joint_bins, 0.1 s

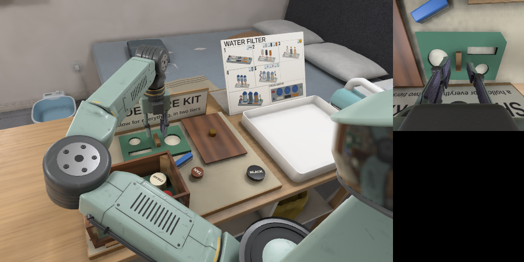R joints -39 110 86 91 70 94 -39, 751 -82 925, 0 0 -100, 25 97 0, 36. Torso joints 591. Base. Camera 201 199 1458, 59 -48 -65, -59 -81 6

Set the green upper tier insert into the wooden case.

128 126 130 130 130 126 127 77 128 128 128 128
